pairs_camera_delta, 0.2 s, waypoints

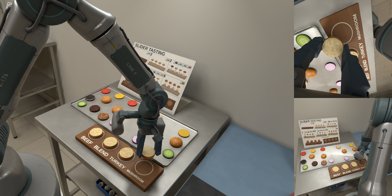R -22 202 775, -16 85 50, -96 -2 -29, 53. Base. Camera 648, 6 -85 -52

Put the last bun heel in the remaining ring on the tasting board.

position x=-11 y=+22 z=-22 rotation rx=-0.6 ry=-0.2 rz=+0.2 grip=-6 | base forward=+0 left=+0 turn_left=+0.0
